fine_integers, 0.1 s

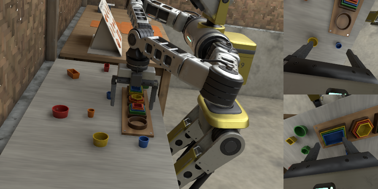R 287 -68 71, 1 0 -100, 5 100 0, 74. L 320 292 131, 0 0 -100, -100 0 0, 110. Base. Camera 399 1233 581, -10 -91 -40, -99 5 14
28725,-6846,7148,805,31337,-8,7384,31963,29184,13127,22159,-22213,-42,10966,0,0,0

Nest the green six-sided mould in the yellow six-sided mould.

29579,-10192,7625,2737,31232,-17,5037,31973,29158,13118,22161,-22214,-48,10967,-8,-3,0
